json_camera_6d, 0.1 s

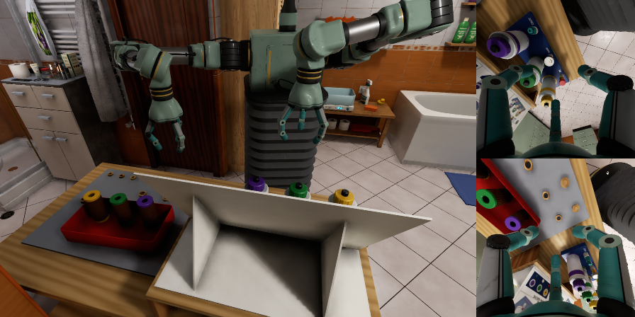R -207 -45 758, 2 83 55, 96 -16 21, 62, tips 0 -39 147, 34 19 147, -33 19 147. L 180 -73 698, 1 83 55, 24 -54 81, 80, tips 0 48 146, 41 -24 147, -42 -24 147. Base. Camera 626, -2 -83 -55
{"right": {"position": [-0.207, -0.045, 0.758], "rotation": [-0.269, -0.526, 0.807, 0.963, -0.162, 0.215], "gripper": 0.062, "thumb": [0.000, -0.039, 0.147], "index": [0.034, 0.019, 0.147], "middle": [-0.033, 0.019, 0.147]}, "left": {"position": [0.180, -0.073, 0.698], "rotation": [-0.970, -0.121, 0.209, 0.241, -0.540, 0.807], "gripper": 0.080, "thumb": [0.000, 0.048, 0.146], "index": [0.041, -0.024, 0.147], "middle": [-0.042, -0.024, 0.147]}, "base": [0.000, 0.000, 0.000]}

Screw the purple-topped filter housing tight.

{"done": true}
